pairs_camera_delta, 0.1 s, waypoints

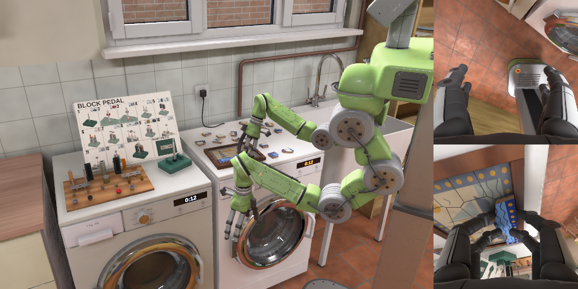R 126 42 1564, -33 91 24, 21 32 -93, 31, tips 18 -23 147, 18 24 147, -18 14 144, -18 -15 144. L 92 296 1213, 1 90 43, 55 -37 75, 126, tips 18 74 147, 18 -74 147, -18 -74 147, -18 74 147. Base. Camera 1603, -1 -90 -43

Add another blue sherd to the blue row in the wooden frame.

R: position x=+0 y=-1 z=-1 rotation rx=+0.0 ry=-0.1 rz=+0.0 grip=+6 thumb thumb_x=+0 thumb_y=-3 thumb_z=+0 index index_x=+0 index_y=+3 index_z=+0 middle middle_x=+0 middle_y=+4 middle_z=+0 ring ring_x=+0 ring_y=-4 ring_z=+0 | L: position x=+0 y=-1 z=+0 | base forward=+0 left=+0 turn_left=+0.0
